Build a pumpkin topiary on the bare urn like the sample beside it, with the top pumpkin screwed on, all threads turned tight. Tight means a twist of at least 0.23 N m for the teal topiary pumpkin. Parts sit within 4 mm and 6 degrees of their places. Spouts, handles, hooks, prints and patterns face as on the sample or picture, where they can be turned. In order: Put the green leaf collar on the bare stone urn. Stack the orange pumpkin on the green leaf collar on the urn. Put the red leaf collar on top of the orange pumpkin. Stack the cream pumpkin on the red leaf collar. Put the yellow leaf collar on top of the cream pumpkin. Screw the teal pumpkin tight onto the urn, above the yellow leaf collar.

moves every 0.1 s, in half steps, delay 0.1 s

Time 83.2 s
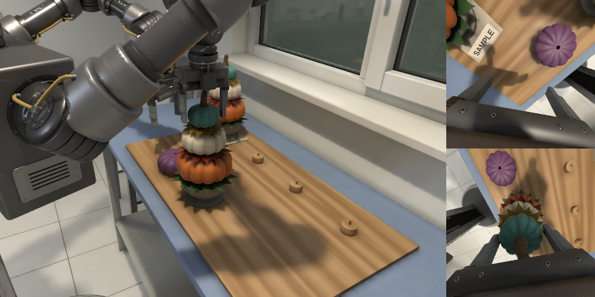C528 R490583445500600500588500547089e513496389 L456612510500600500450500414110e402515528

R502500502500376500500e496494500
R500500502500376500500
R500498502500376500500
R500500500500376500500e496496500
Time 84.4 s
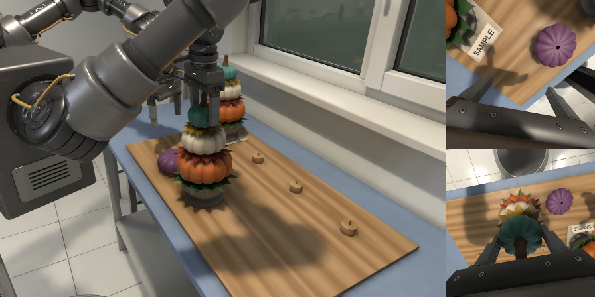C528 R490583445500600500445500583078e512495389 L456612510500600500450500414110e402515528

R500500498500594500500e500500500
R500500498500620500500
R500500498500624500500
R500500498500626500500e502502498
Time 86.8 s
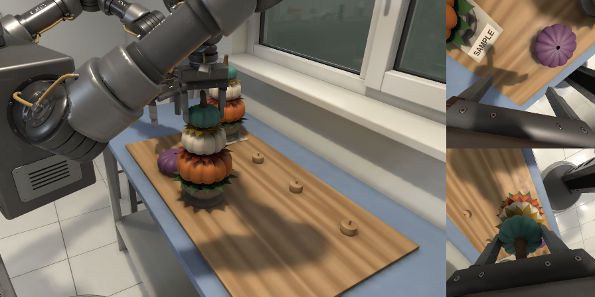C528 R490583446500600500402500480078e514498390 L456612509500600500450500414110e402515528

R500500500500616500500e502502500
R500500500500576500500
R500500500500530500500
hold
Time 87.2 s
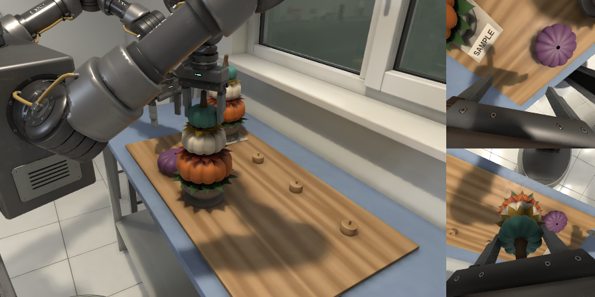C528 R490583446500600500410500544078e515498390 L456612509500600500450500414110e402515528

hold
R500500502500500500511
hold
hold
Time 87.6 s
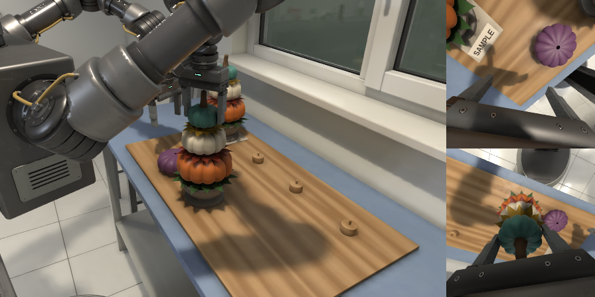C528 R490583446500600500411500545089e515498390 L456612509500600500450500414110e402515528

hold
R498500498500492500500
R498500498500450500500
R498500500500406500500
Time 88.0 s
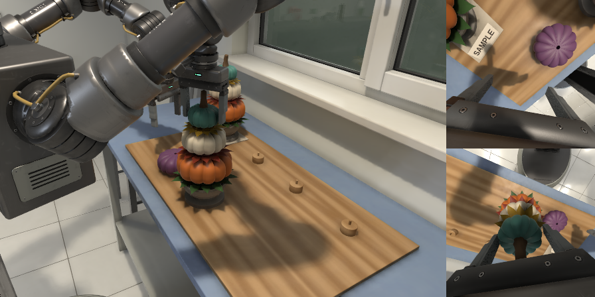C528 R490583446500600500408500540089e515498390 L456612510500600500450500414110e402515528

R498500500500382500500e494494501
R498500500500376500500
R498498500500374500500
R498498500500376500500e496496500
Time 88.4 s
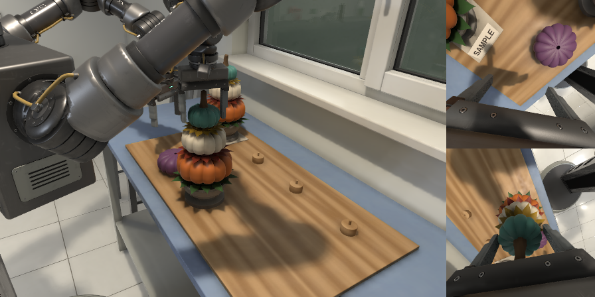C528 R490583446500600500408500460089e514498390 L456612510500600500450500414110e402515528

R498500498500376498500
R498500498500376498500
R498500498500374500500e496496498
R500500498500376500500
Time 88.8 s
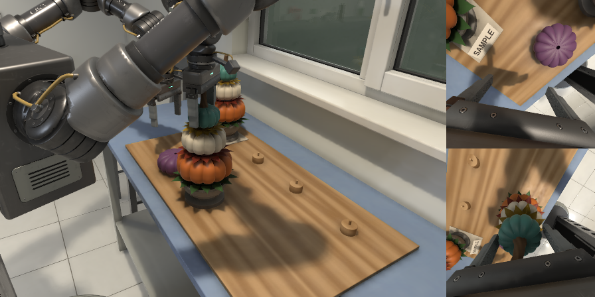C528 R489583445500600500474500404089e514498390 L456612510500600500450500414110e402515528

R500498498500376500500
R500500498500376500500e498496498
R500500498500376500500
R500500498500376500500
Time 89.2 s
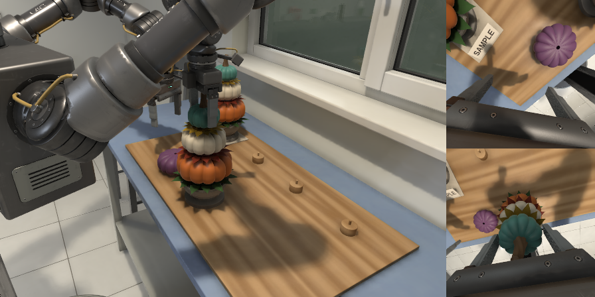C528 R489583445500600500558500419089e513497389 L456612510500600500450500414110e402515528

R502500498500376500500e498496498
R502500500500376500500
R502498500500376500500
R502498500500376500500e496498498
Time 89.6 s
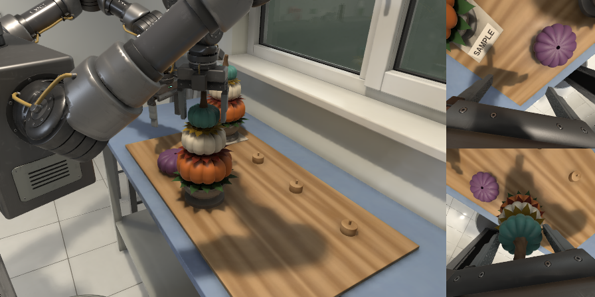C528 R490583445500600500600500493089e513496389 L456612510500600500450500414110e402515528

R502500500500376500500
R500500502500376500500
R500500502500374500500e498496500
R502500502500374500500
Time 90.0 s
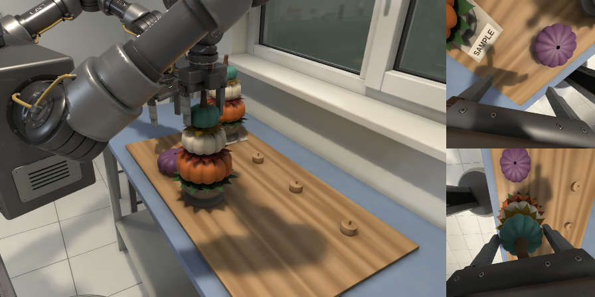C528 R490583445500600500569500573089e513496389 L456612509500600500450500414110e402515528

R502500502500374500500
R500500502500376500500e496496500
R500500502500376500500
R498498500500384500482
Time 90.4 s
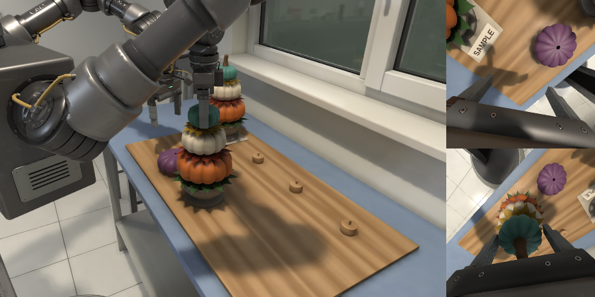C528 R490583445500600500486500599089e512496389 L456612510500600500450500414110e402515528

R498498500500426500500
R500500500500470500500
hold
R500500500500508500500
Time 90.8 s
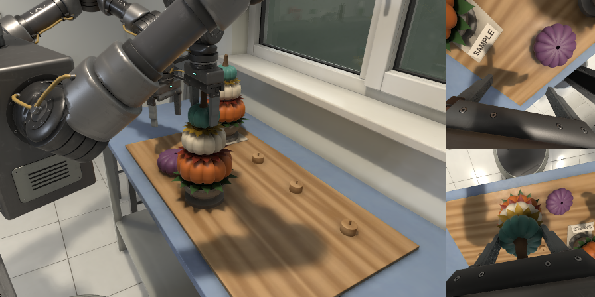C528 R490583445500600500445500583078e512495389 L456612509500600500450500414110e402515528

R500500500500550500500e498496500
R500500500500596500490
R500500498500620500500e500500500
R500500498500624500500
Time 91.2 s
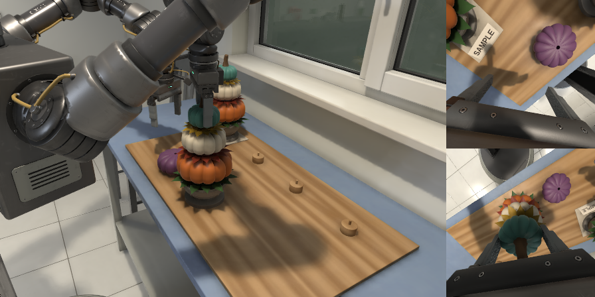C528 R490583445500600500486500599078e512495389 L456612509500600500450500414110e402515528

R500500498500624500500
R500500498500624500500e502502500
R500500498500624500500
R498500498500624500500e500500498
